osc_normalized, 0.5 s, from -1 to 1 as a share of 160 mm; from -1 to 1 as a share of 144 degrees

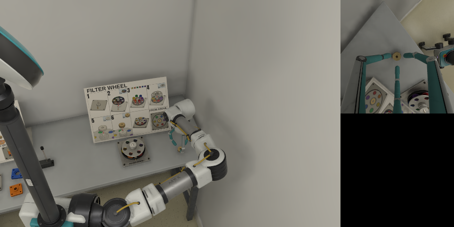R 589 -406 43, 0 1 -100, -65 76 1, 42, tips 0 -27 200, 24 14 199, -24 14 199. Base. Camera -454 -385 1531, 64 3 -76, 8 -100 4

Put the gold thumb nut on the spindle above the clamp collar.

[0.000, -0.007, -0.041, -0.002, 0.002, 0.000, 0.51, 0.000, 0.000, 0.000, 0.000, -0.008, 0.000, 0.000, 0.000, 0.000, 0.000, 0.000, 0.000]
